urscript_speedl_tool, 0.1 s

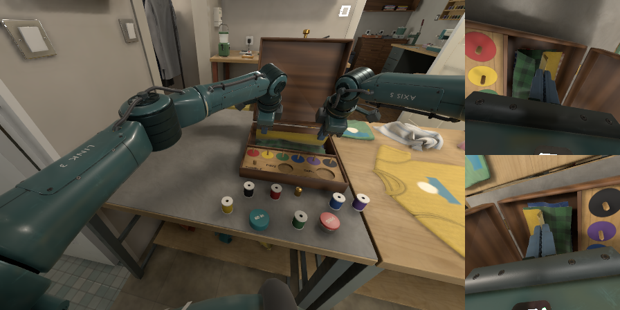R 299 312 507, 8 91 40, -20 41 -89, 2. L 114 313 549, 8 91 41, 21 -41 89, 2. Base. Head 12 38. Camera 390, 0 61 79, 100 0 0

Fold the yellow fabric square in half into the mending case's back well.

speedl(in_tool([0.001, 0.035, 0.019, -0.11, 0.02, -0.01]), a=5) # right
rq_move(253) # right
speedl(in_tool([-0.003, -0.031, 0.021, 0.11, -0.01, 0.01]), a=5) # left
rq_move(252) # left
set_base([0.000, 0.000, 0.00])
set_head([0.00, 0.00])
